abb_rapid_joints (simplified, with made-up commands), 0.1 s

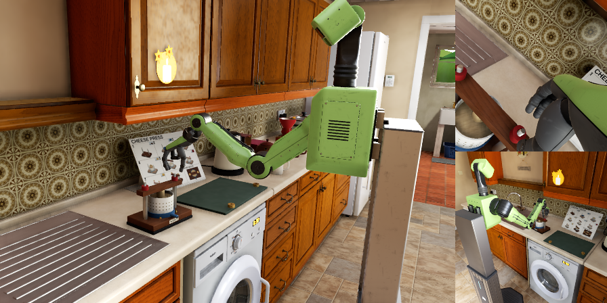R joints 43 0 81 -88 -1, 680 -157 203, 0 -1 -100, 100 1 0, 43, tips 15 18 125, 24 76 125, 6 76 125, -10 40 66. Torso joints 922. Base. Camera -39 1105 605, 36 -91 -22, -93 -37 4
MoveAbsJ [43.5,0.2,81.2,-87.5,-0.5], v10, fine, tool0;
g_MoveTo 42.6;
Set_thumb [14.6,18.5,124.5];
Set_index [23.7,75.9,125.3];
Set_middle [6.2,76.2,125.3];
Set_ring [-10.1,40.2,65.8];
Set_torso [922.0];
Set_base [0.0,0.0,0.0];

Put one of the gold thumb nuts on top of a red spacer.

MoveAbsJ [44.2,0.2,81.6,-88.7,-0.5], v80, fine, tool0;
g_MoveTo 45.6;
Set_thumb [14.7,16.8,124.5];
Set_index [23.6,77.4,125.3];
Set_middle [6.1,77.7,125.2];
Set_ring [-10.1,40.6,65.1];
